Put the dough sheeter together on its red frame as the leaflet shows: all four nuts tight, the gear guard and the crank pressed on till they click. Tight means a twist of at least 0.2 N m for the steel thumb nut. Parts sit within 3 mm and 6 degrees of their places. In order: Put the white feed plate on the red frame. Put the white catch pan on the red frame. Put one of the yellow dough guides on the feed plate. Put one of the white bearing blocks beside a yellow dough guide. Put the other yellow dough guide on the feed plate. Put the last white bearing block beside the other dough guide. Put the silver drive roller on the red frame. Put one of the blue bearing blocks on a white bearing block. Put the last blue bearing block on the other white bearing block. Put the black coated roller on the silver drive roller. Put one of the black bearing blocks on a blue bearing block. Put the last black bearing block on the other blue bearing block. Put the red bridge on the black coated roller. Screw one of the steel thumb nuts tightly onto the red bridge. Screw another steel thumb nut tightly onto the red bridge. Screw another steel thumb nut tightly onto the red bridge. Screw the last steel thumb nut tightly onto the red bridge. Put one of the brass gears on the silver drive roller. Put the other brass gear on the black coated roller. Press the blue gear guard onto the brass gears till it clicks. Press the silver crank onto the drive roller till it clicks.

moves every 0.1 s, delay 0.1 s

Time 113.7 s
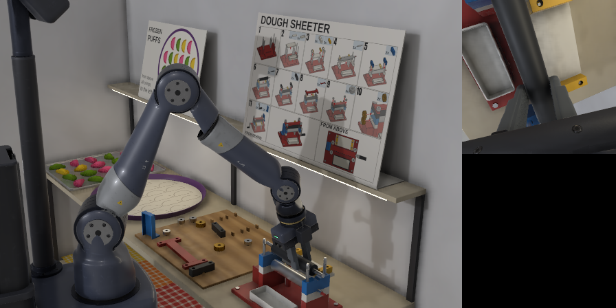C518 R543686607521596516579473555029e469571593

R499504500
R499504500
R499504500
R499504499500500500510
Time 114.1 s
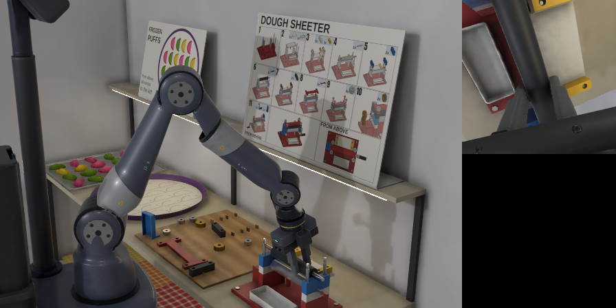C518 R543689607521596516579473555029e471572593

R499502499500500500508
hold
hold
hold
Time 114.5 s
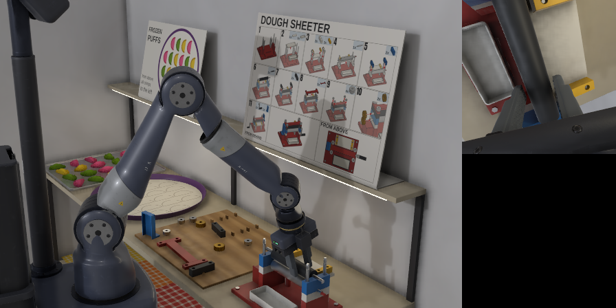C518 R543689607521596516579473555037e471572593

hold
R497490499
R494480499
R485473502
R476473509500500500508
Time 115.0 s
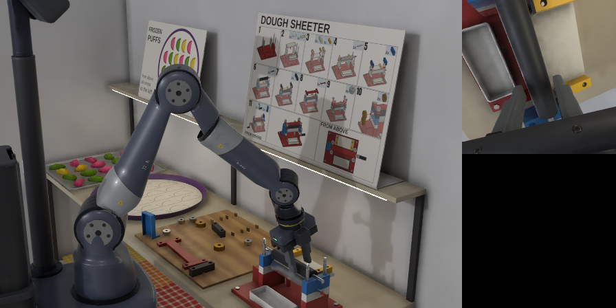C518 R541685607521596516579473555037e468570592

R465477519
R456485528500500500526
R453494532
R453499533499500501531
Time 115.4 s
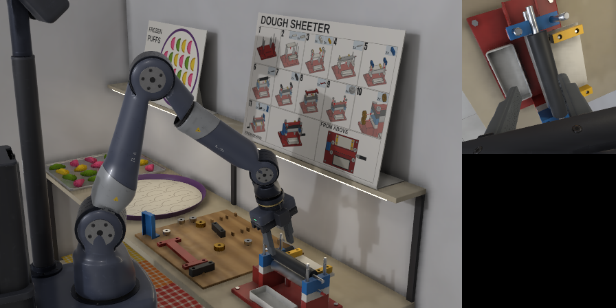C518 R527676614522596516579473555054e453563594

R453504533498499503500
R454508533498499504523
R453511534497499505500
R454513533496499506500
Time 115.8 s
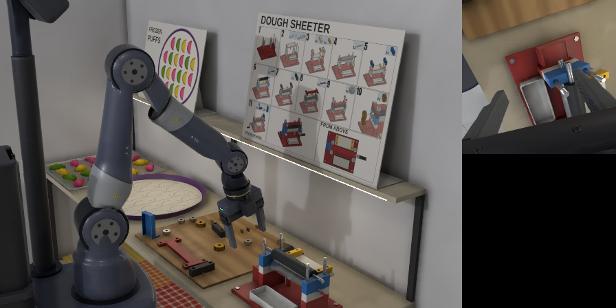C518 R507678629519597514579477556090e442561597

R455516533495499507500
R457519532495499508500
R461521528495499508500
R468521523496499507500
